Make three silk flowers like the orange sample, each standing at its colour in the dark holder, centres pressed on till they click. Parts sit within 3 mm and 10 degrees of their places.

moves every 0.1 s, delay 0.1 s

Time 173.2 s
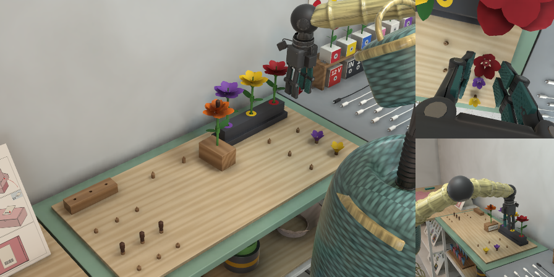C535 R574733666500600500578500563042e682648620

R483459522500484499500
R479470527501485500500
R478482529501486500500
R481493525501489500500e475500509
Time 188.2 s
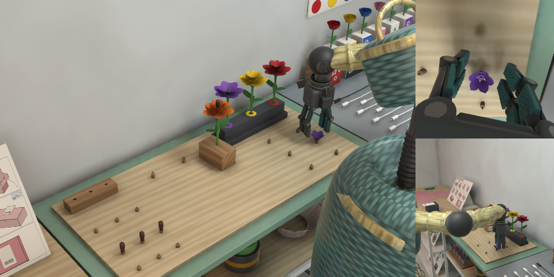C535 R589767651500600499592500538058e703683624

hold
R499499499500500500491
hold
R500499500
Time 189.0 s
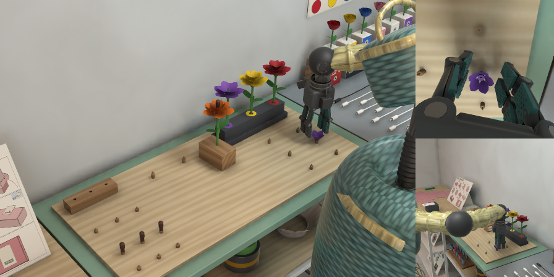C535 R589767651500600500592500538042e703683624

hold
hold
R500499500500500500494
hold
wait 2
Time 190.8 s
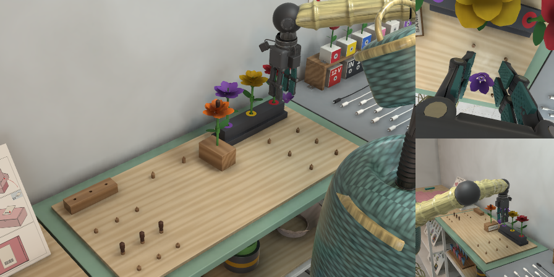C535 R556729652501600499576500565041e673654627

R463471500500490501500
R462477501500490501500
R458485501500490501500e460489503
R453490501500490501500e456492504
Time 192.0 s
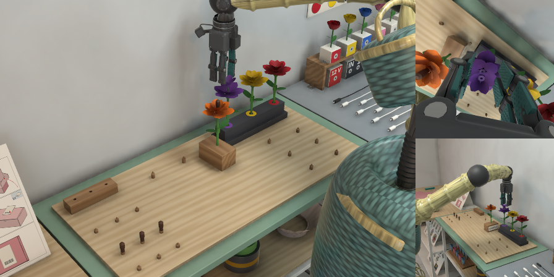C535 R515720653500600498551501586041e632646630

R499500499500500500500
hold
R500500500
R500503500
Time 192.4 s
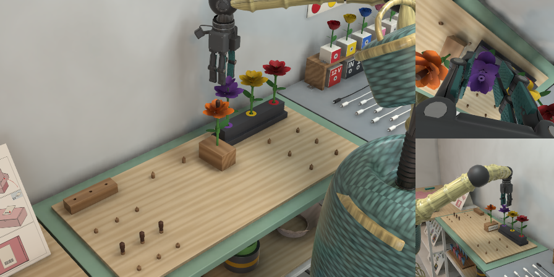C535 R515721653500600498551501586041e632646630

R500506499
R500507499
R500506499
R500506499
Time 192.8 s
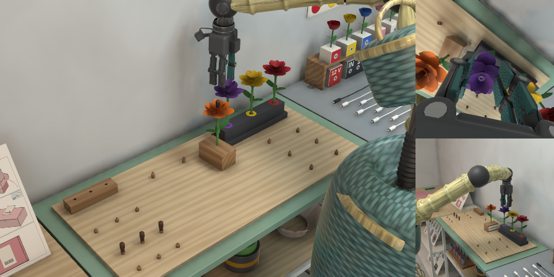C535 R515723653500600498551501586041e632646630

R500506500
R500504500
hold
hold
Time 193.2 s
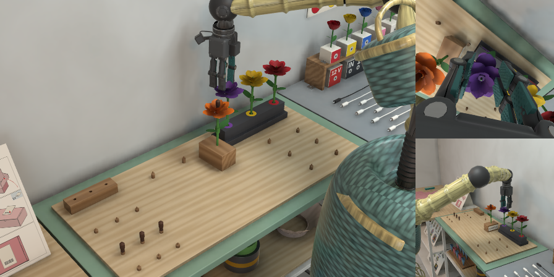C535 R515725653500600498551501586041e632647630

hold
R500500499500500500514
hold
hold
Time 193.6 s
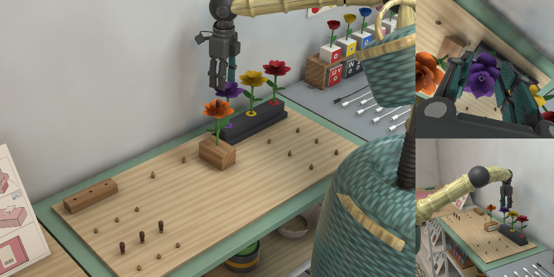C535 R515725653500600498551502586055e632647630

R499499500
R499494500
R499486499
R498481493
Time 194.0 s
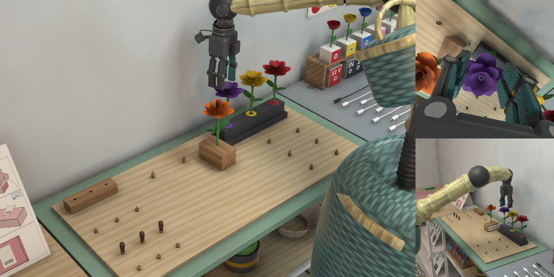C535 R515723653500600498551502586055e632646630

R494483485e498494496
R489489476500500500473e494494496
R485496467500501500500e489491494
R482498460e485488492
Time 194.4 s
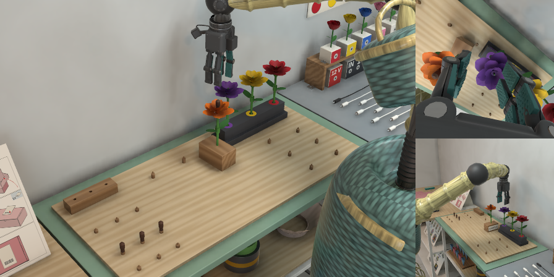C535 R510718641500600499552501586028e629642627

R479498454e481488491
R478498451e479488490
R478501450500501500500e477488489
R479505452e475490489
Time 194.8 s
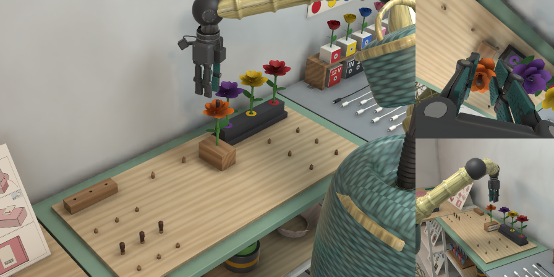C535 R501718620500600499553501585028e620637623

R479509452e474492490
R479514453499501500500e472494490
R479517454e470495490
R479520454500501500500e469497489
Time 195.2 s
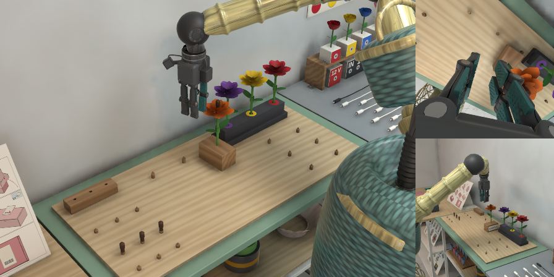C535 R491724600500600499554501584028e607633618

R479520455e468497488
R480520455e467498487
R480519455e467499486
R480520455500501500500e466500484
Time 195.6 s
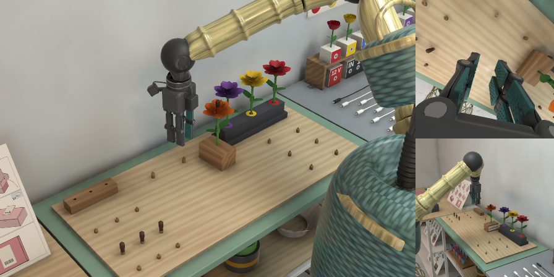C535 R484732583501600500554500584028e592632612

R480520455e464500483
R480521455e464501482
R480521455499501501500e464503481
R480522456e464505479
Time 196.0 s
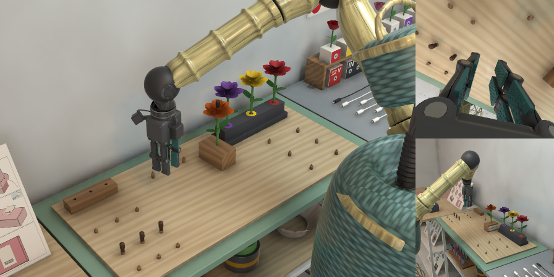C535 R475741563501600500555500583028e576633603

R480522456500501500500e463506478
R481523457e463507477
R482523459e466507477
R484522464500501501500e470509479
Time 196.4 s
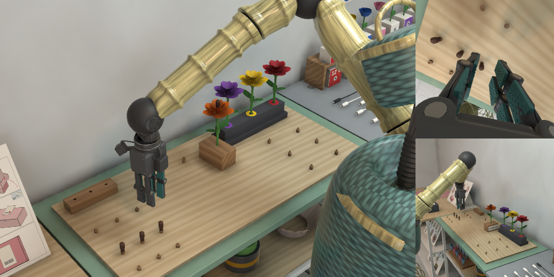C535 R466752542501600500556499583028e560636593

R487521471
R491519481
R496517491
R499513497
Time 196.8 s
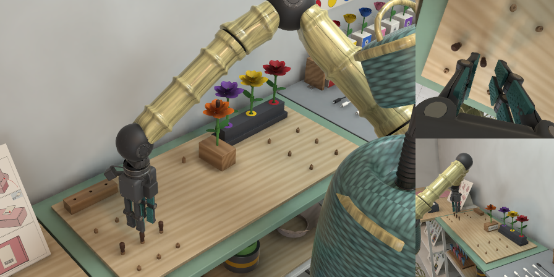C535 R462761535501600500557499582028e551639587

hold
hold
hold
R501500500
hold
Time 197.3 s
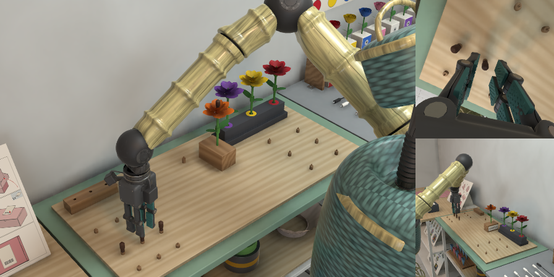C535 R462761535500600500557500582028e550640586

R501501500
R501500500
hold
hold
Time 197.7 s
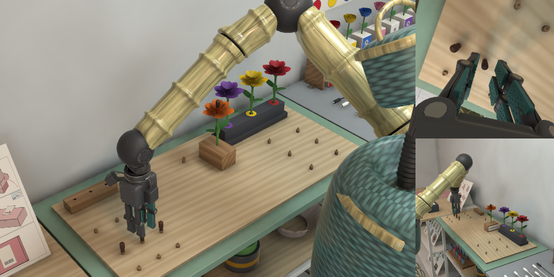C535 R463761535500600500557500582028e550639586

R500500500
R500501500
R500506500
R500512500
R499513500e494509502
R499511500
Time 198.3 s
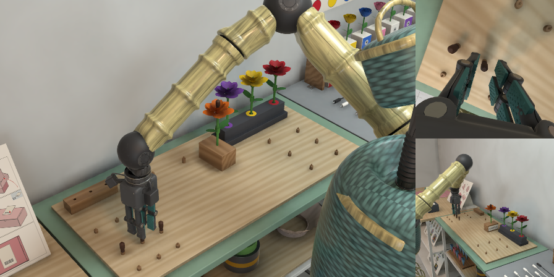C535 R463765535501600500557500582028e549642587

hold
R501501500
hold
R500500500500500500488
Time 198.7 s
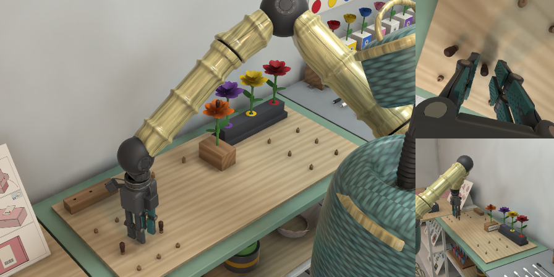C535 R463767535500600500557500582028e548642587

hold
hold
hold
R500500500500500500484
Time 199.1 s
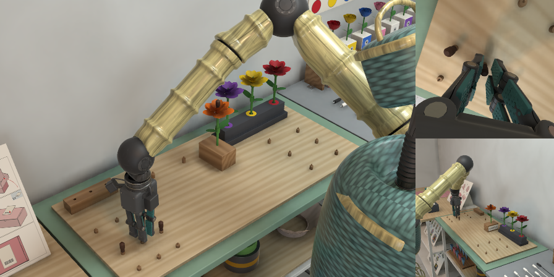C535 R463767535500600500557500582016e548642587

hold
hold
hold
hold
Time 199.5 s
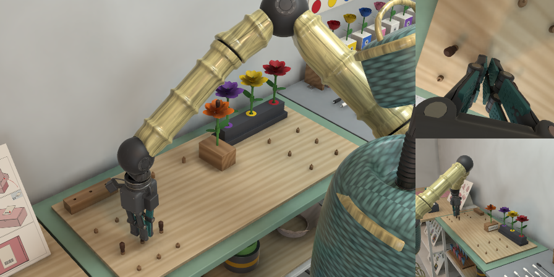C535 R463767535501600500557500582006e548642587

hold
hold
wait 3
R500490500
R501480501
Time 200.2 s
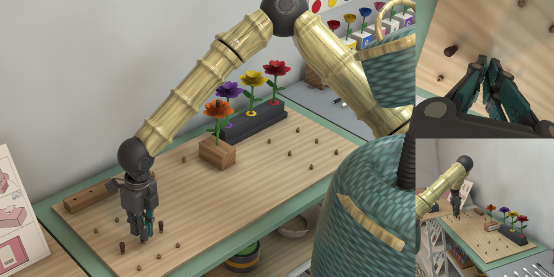C535 R463766535501600500557500582006e549642587

R505476508
R511477516500501500500e520490513
R517478526e528490520
R521479533500502500500e533489522
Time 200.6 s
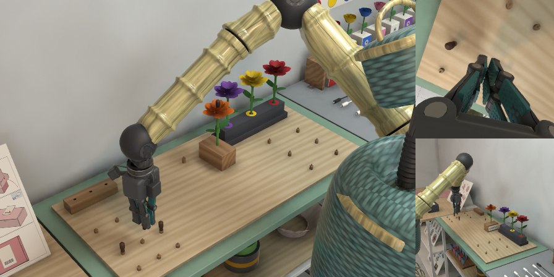C535 R466757540500600500557500582006e558636592

R525478537500502499500
R526477540500502499500
R526477541500502499500e542490522
R527477541500502499500e543494523
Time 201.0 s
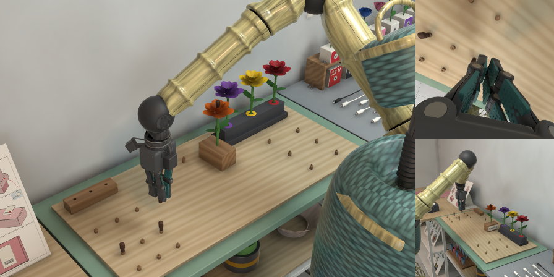C535 R476747557500600500560500580006e575631602

R527477542500503499500e543493520
R526477541e543494518
R526476540501502500500e543495516
R527477541501502500500e542496514
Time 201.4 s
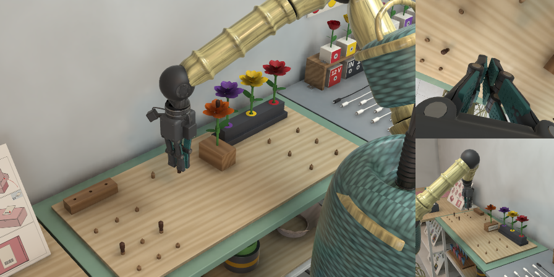C535 R490736577500600499563501578006e595629610

R527476542500502499500e542497513
R526476541500502499500e541499511
R526477541501503499500e539500510
R526477541e539501509
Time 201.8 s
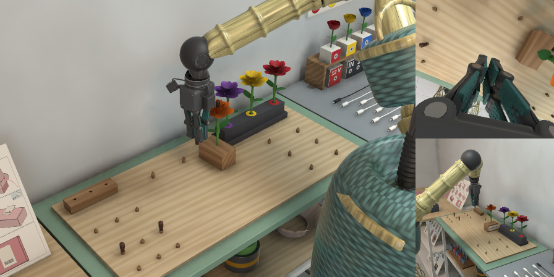C535 R500727593500600499565501576006e614629616

R526477541500502499500e538502507
R527478542500502499500e537503506
R527483543501503499500e535506507
R528487544e533508508
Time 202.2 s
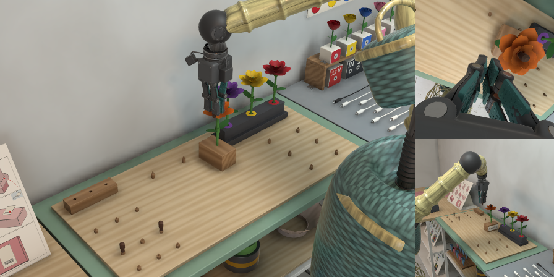C535 R513717613500600499568500573006e630631619

R528493545500502500500e532510508
R529497546500502500500e530511508
R529499546501502499500e528513507
R529499546501503499500e526513506
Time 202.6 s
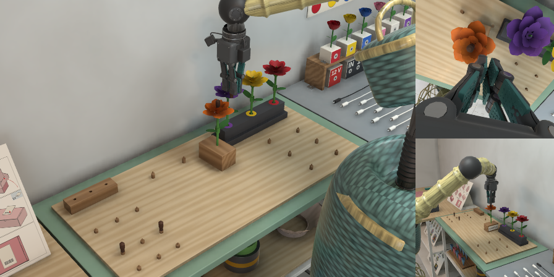C535 R525715631500600499570501572006e644636623

R529500545e525513506
R529500545501502500500e524512505
R529500545501503500500e522513505
R529500546e520514505
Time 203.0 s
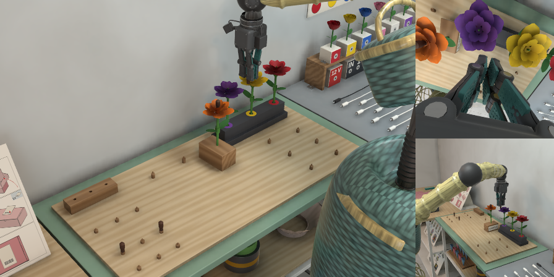C535 R539715653500600499573501569006e655642625

R529500546501502499500e517513504
R529500545501502499500e515511503
R528500543501502499500e513511503
R526500540501502500500e511510503
